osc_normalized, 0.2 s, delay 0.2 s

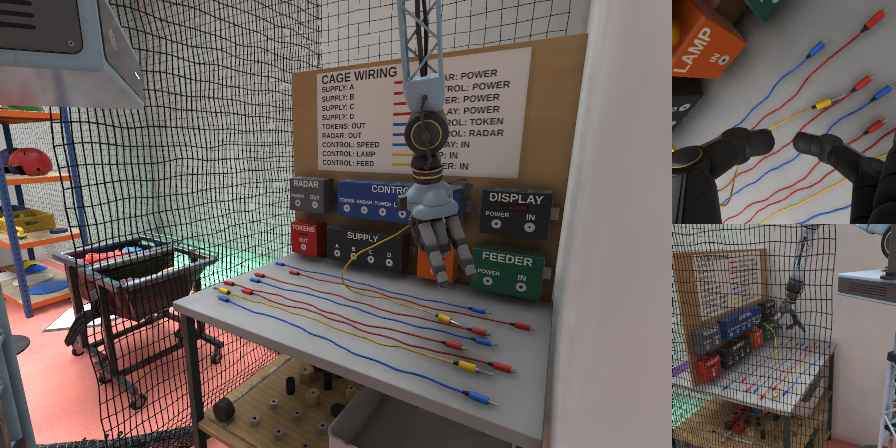R 721 154 149, 21 17 -96, -17 -96 -21, 18, tips 0 -22 158, 30 123 158, 0 19 160, -30 125 157. Base. Camera 228 -479 390, 38 90 -22, 92 -39 0

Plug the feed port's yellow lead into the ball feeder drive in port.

[-0.007, -0.003, -0.070, -0.089, -0.026, 0.351, 0.77, 0.000, 0.000, 0.000, 0.000, 0.000, 0.000, 0.000, 0.000, 0.000, 0.000, 0.000, 0.000, 0.000, 0.000, 0.000]
